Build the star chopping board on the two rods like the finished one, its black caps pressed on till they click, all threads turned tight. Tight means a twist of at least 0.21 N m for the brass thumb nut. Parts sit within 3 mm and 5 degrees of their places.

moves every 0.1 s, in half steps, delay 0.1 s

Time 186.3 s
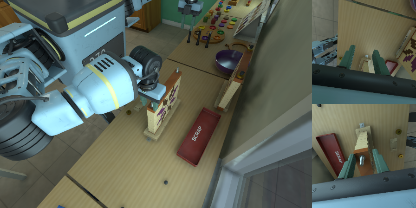C554 R495614333500600500414500551042e436557281 L545598451500600500586500449042e518565520

R501458502
R499428510e498458508
R493416524e503450514
R485438556e517460523
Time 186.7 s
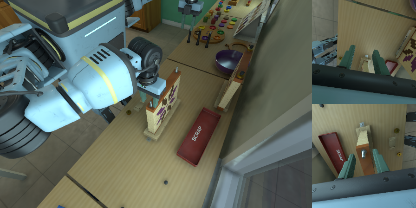C554 R495603334500600500414500551042e436549283 L545598451500600500586500449042e518565520

R479478582e534476529
R480518588e541492530
R480552581
R482566571
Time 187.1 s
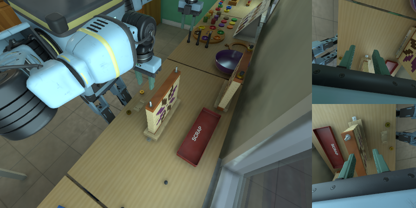C554 R491601351500600500414500551042e445547290 L545598451500600500586500449042e518565520

R481578565501500502500
R483580561
R484580563
R484580563e546534543
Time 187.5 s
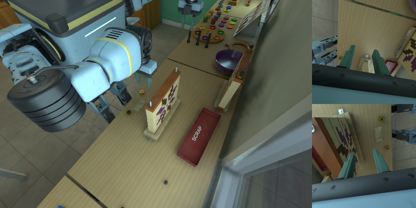C554 R487618366500600500414500551042e455555297 L545598451500600500586500449042e518565520

R484580563
R483580561500500500500
R483582561
R485580560
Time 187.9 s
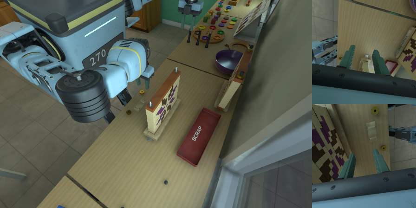C554 R483636379500600500414500551042e465565308 L545598451500600500586500449042e518565520

R484580563
R482580564
R483578561e525552564
R483578561e521552564
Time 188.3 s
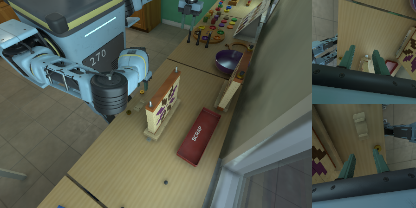C554 R479654393500600500414500551042e472577321 L545598451500600500586500449042e518565520

R487572555500500500500e514552559
R489556542e507542546
R493534524
R495516512
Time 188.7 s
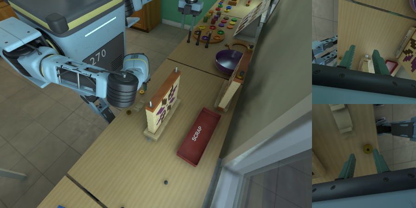C554 R477668404500600500414500551042e474586332 L545598451500600500586500449042e518564520

hold
hold
hold
R499516503
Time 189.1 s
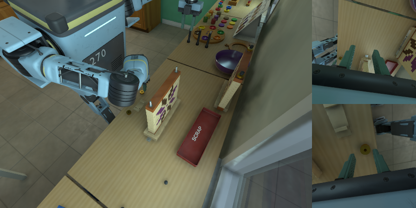C554 R476669405500600500414500551042e474587332 L545598451500600500586500449042e518565520

R498532505
R498538505
R499534503
R500528500
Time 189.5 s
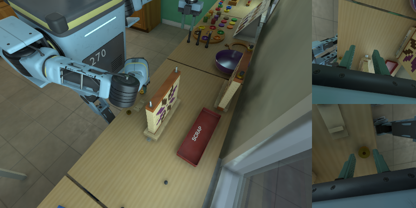C554 R476676406500600500414500551042e473591334 L545598451500600500586500449042e518565520

R498520501e493522499
R500512500e495518498
hold
hold
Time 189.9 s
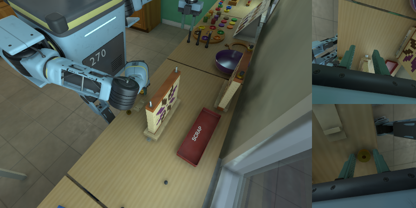C554 R476679406500600500414500551042e472595334 L545598451500600500586500449042e518565520

hold
R499500498500500500460
R499500498500500500460
R500500500500500500460
hold
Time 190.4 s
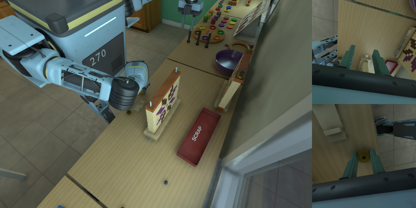C554 R476679406500600500414500551029e472595334 L545598451500600500586500449042e518565520

R500488500
R500466500
R501442493
R499420478
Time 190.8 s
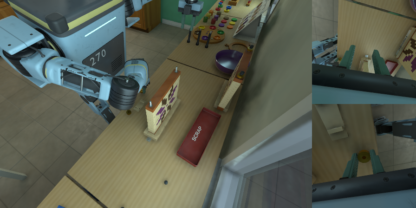C554 R476672405500600500414500551029e473591332 L545598451500600500586500449042e518565520

R499412460
R499414444
R500420436e483438434
R499422435e477438433
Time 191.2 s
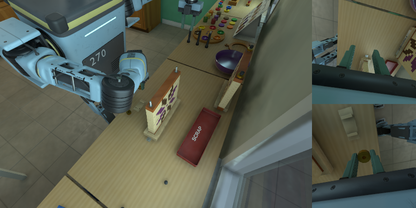C554 R476653394500600500414500551029e471578319 L545598451500600500586500449042e518565520

R500422434e468442433
R502424433e461446432
R507426433e456446435
R512430430e452452437
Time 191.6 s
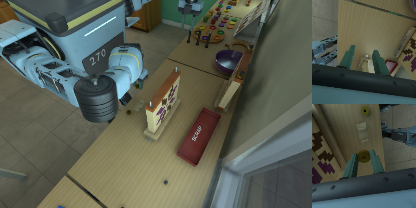C554 R476636379500600500414500551029e462565304 L545598451500600500586500449042e518564520

R519432430500500500500e451456443
R524434428
R531436426
R535438426
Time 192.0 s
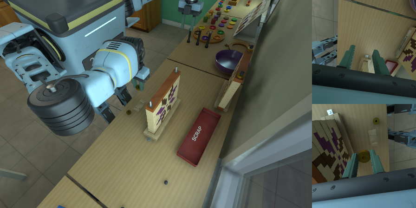C554 R482622363500600500414500551029e451557292 L545598451500600500586500449042e518565520

R541442425
R545448428
R548450429
R548454429e475480488
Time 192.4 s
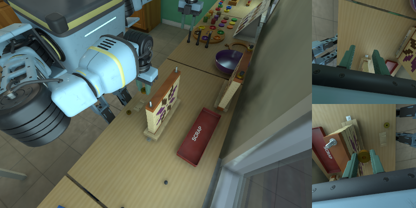C554 R491609347499600500414499551029e443553286 L545598451500600500586500449042e518565520

R541460441499500498500
R528472460
R515486478
hold
